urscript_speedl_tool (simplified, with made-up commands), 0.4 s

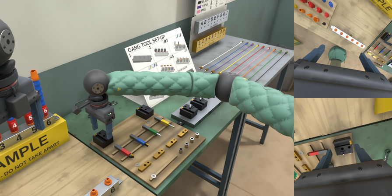R -168 631 768, 0 100 0, -76 0 65, 72. L -258 352 396, 0 100 0, 39 0 92, 110. Camera 1559, 0 53 85, 100 0 0

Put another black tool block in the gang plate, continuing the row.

right: speedl(in_tool([-0.003, 0.000, 0.063, 0.00, 0.00, 0.00]), a=5)
right: rq_move(88)
left: speedl(in_tool([0.000, 0.001, 0.000, 0.00, 0.00, 0.00]), a=5)
left: rq_move(0)
